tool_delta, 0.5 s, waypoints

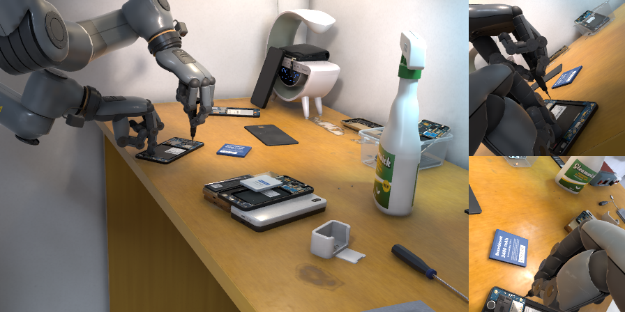R -65 309 1120, 0 100 1, 79 0 -61, 0, tips 22 41 122, 24 52 123, 6 56 125, -14 43 56. L -142 361 1090, 43 88 22, -77 48 -41, 0, tips 23 -44 81, 23 -39 120, 6 -44 75, -13 -40 67. Base. Camera 377, 1 32 95, 100 -4 0

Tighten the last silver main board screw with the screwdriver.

R506498494500500406500t500517493i499493498m500488494r500499500 L498503505499499501500t501501500i500503498m500500501r500500500 B500500500
